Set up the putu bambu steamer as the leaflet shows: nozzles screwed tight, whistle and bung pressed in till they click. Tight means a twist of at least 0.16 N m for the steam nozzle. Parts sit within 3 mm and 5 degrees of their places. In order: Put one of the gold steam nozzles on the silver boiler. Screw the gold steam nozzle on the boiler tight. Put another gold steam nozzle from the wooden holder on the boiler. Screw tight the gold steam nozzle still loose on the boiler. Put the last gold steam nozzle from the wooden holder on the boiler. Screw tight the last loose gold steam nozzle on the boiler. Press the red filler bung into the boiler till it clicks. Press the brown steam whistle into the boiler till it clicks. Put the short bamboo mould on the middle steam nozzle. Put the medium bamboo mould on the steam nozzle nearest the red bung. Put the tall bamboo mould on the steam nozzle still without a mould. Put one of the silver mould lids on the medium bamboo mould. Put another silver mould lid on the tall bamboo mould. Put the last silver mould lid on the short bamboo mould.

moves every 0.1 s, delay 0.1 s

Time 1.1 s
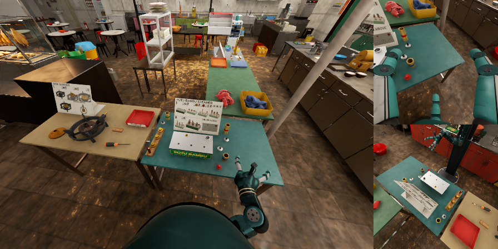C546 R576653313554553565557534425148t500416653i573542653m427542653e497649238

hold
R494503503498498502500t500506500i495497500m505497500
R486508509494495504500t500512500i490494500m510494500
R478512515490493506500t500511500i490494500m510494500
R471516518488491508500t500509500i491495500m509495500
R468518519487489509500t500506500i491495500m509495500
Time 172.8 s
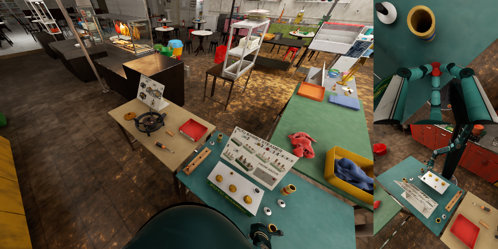C546 R596732255529596502459515410018t500483652i516509653m485509653e514648239

Rt500503499i495497498m504497498
Rt500509495i488493493m511494493
Rt500514492i482490488m517490488
Rt500514492i482490488m518490488
Ri483490489m517490489
Rm517490490
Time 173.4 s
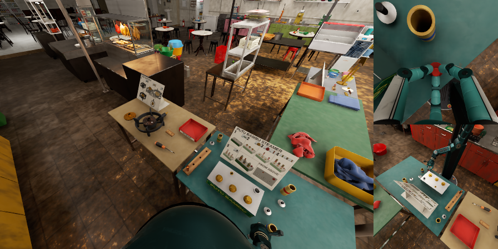C546 R596732255529596502459515410014t500485652i514508652m487507651e514648239

hold
hold
R500487501
R501473502500499500500
R502460507500498500500
R503452514500496500500
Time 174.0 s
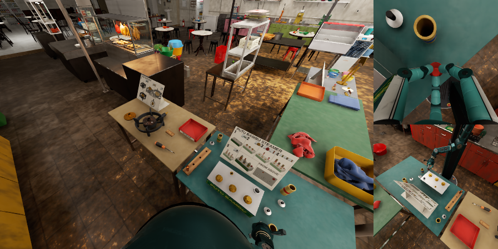C546 R596724256529596503460515410014t500485651i514508652m487507652e511648239

R505452524500493500500
R507458534499491501500
R510469543499489501500
R512478550500488500500
R512487553500487500500
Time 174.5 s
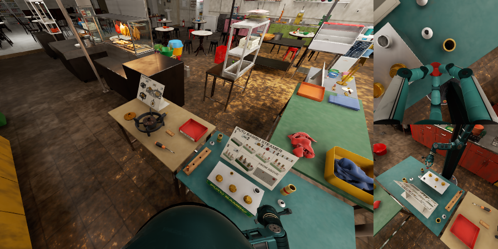C546 R600703273528596506474514404014t500485651i514508652m487507652e513648241

R512492555500487500500
R511496555501488500500
R511498553501489500500
R509502542501492500500
R506505529500494500500
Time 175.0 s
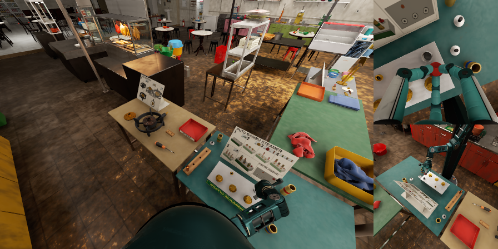C546 R606700302526596512496513401014t500485651i514508652m487507652e528643251

R502504514
hold
R500500499501500500500
R500500499
hold
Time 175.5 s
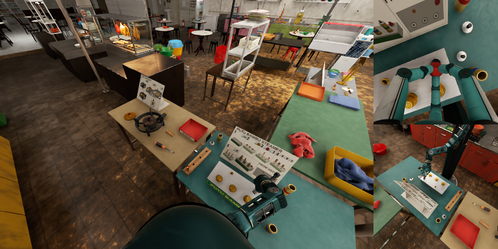C546 R607701307525596513499513401014t500485651i514508652m487507652e533640255

hold
hold
R503505502
R507509503i483489489m516490490
R506510503i484489489m516489490
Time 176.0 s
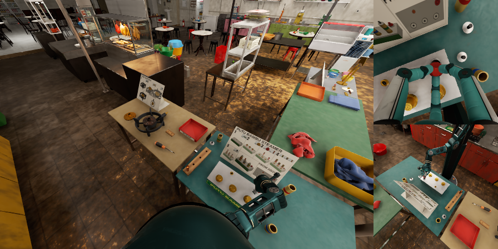C546 R608703308525596513499513401014t500485651i514508652m487507652e534639255

R502509501i484489489m516489490
R499508500i484489489m516489490
R499506500i484489490m516489490
R500505500i484489490m516489490
R500506500i484489490m516489490
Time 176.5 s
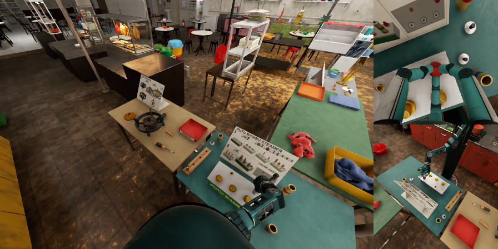C546 R609707308525596513499513401014t500485651i514508652m487507652e536638256

R501506500i484489490m516489490
R500506500i484489490m516489490
R500504500i484489490m516489490
Ri484489490m516489490
Ri484489490m515489490
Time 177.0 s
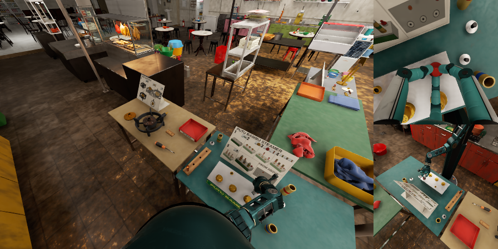C546 R610709308525596513499514401014t500485651i514508651m487507651e537637257

R500503500i484489490m515489490
Ri484489490m515489490
Ri484488490m515489491
Ri484488490m515489491
R500500500i484488490m515489491
R500497500i484488490m515489491
Ri484488490m515489490
Ri484488490m516489490
Ri484488490m516489490
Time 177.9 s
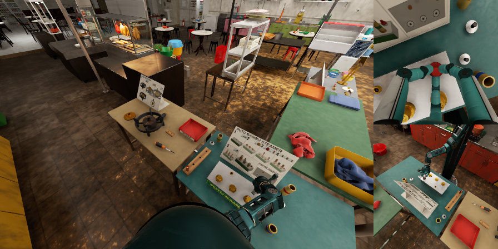C546 R609709308525596513499513401014t500485651i514508652m487508652e536638256

Ri484488490m516489490
Rt500510495i488491493m512491493
Rt500504499i496497498m504497498
Rt500499500i501500500m499500500
R500499500t500499500i501501500
Rt500498499i501501499m499501499
Rt500498499i502501499m499501499
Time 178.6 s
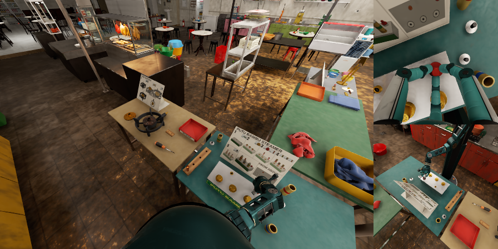C546 R609708308525596513499513401018t500483652i515509652m485509652e537638257

Rt500497500i503502500m497501500
Rm498501500
Rm498501500
Rt500498500m498501500
Rt500498501i501501501
Rt500498501m498501501
hold
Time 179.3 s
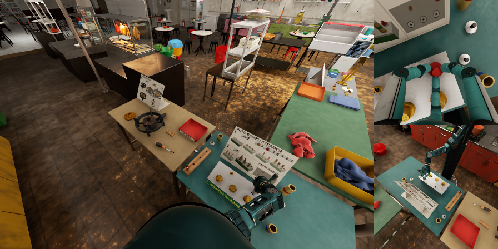C546 R609708308525596513499513401027t500478652i519511652m481511652e537638257

Rt500499500
R500499500i501500500
hold
R499498500t500498500i502501500m498501500
R497490501t500495500i504502500m496502500
R491481503500498500500t500496500
R476481509500495500500
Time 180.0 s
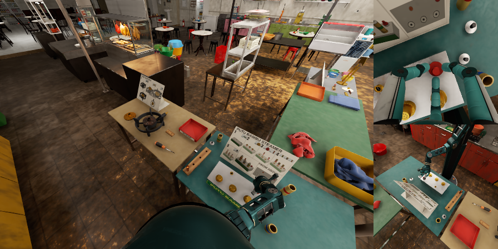C546 R609706308525596513499513401032t500475652i521512653m479512653e536638256

R460487515500491500500
R451493518500489500500
R449496519500488501500
R450499518500488501500
R451500518500488500500
